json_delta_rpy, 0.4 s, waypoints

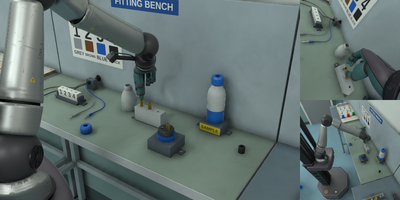R 541 234 106, 0 0 -100, 53 85 0, 21, tips 14 29 124, 24 65 125, 6 65 126, -10 40 66, -21 40 59. Base. Camera -33 -617 604, 52 72 -45, 80 -59 -3

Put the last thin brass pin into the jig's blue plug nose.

{"arm": {"position": {"x": 0.9, "y": -0.2, "z": -21.0}, "rotation": {"roll": 0.0, "pitch": -0.1, "yaw": 0.0}, "thumb": {"thumb_x": 0.1, "thumb_y": -0.2, "thumb_z": 0.0}, "index": {"index_x": 0.0, "index_y": 0.1, "index_z": 0.0}, "middle": {"middle_x": 0.0, "middle_y": 0.1, "middle_z": 0.0}, "ring": {"ring_x": -0.1, "ring_y": -0.1, "ring_z": -0.1}, "little": {"little_x": 0.3, "little_y": 0.0, "little_z": 0.1}}}
